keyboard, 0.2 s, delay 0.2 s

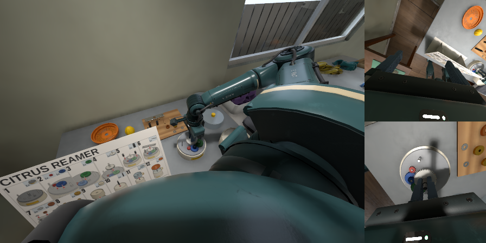R 47 494 337, -1 100 0, -40 -1 92, 11. L -552 131 64, 0 100 0, 74 0 67, 110. Base. Head -42 48. Camera 1383, 0 74 67, 100 0 0

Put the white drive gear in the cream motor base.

R> z15
